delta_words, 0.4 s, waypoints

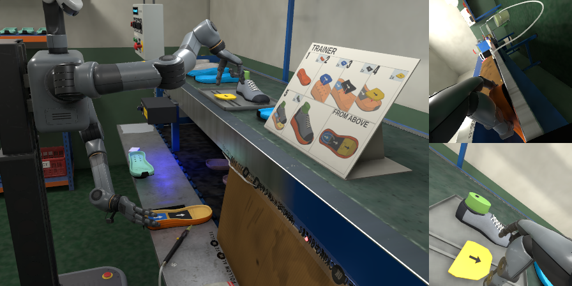R 71 273 1524, 0 100 1, 99 0 17, 59, tips 17 -5 124, 28 98 125, 6 43 75, -13 40 67. L -206 719 1239, 95 17 25, -27 11 96, 93, tips 22 -16 123, 29 -104 123, 6 -147 107, -21 -140 102. Base. Camera 751, 1 33 94, 100 -2 0

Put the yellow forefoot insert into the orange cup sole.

R down 4 away 1 cw 1t500500500i500499500m500500500r500500500 L right 0 tipaway 0 close 15t504468493i497527504m500500500r500500501 B500500500
